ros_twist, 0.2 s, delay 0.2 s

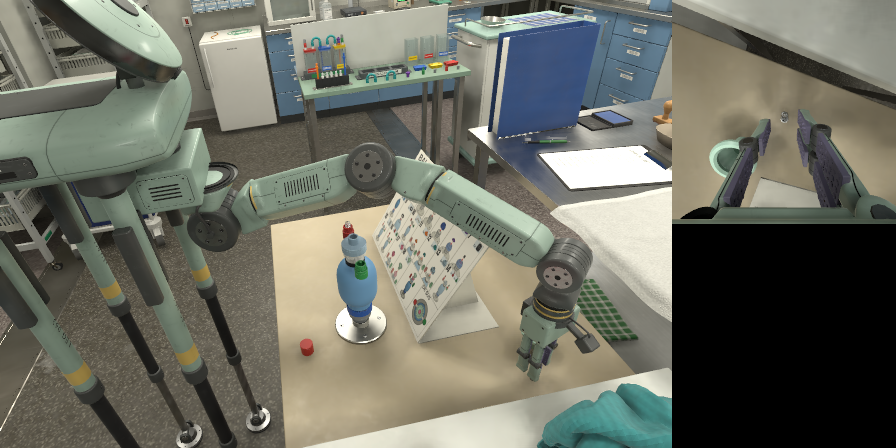R 804 -348 53, 0 0 -100, -94 -34 0, 34. Base. Camera 401 -802 767, 8 82 -57, 98 -16 -10

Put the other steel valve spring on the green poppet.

twist: {linear: {x: -0.001, y: -0.002, z: -0.041}, angular: {x: 0.00, y: 0.00, z: 0.00}}
gripper: {position: 0.034}
cmd_vel: {linear: {x: 0.000, y: 0.000}, angular: {z: 0.00}}
